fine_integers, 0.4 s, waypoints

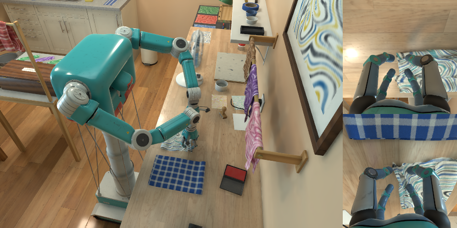R 483 -42 964, 0 1 -100, -71 70 0, 44, tips 0 -29 123, 28 0 123, 0 28 123, -29 0 123. L 466 136 962, 0 0 -100, 72 -70 0, 34, tips 0 24 123, 23 0 123, 0 -23 123, -23 0 123. Base. Camera 582 -909 2011, -16 71 -69, 98 22 -1
48273,-4249,96419,-12136,28923,61,4363,0,-2867,12348,2837,0,12306,0,2836,12322,-2895,0,12285,46552,13561,96153,-28916,-12260,44,3360,0,2388,12319,2333,0,12279,0,-2312,12274,-2303,0,12277,0,0,0

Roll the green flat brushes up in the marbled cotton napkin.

48231,-4225,92246,-12169,29008,100,4373,0,-2876,12347,2849,0,12301,0,2848,12317,-2907,0,12280,46810,13359,92327,-28920,-12261,-1,3376,0,2397,12318,2365,0,12289,0,-2345,12285,-2334,0,12288,17,1,-1
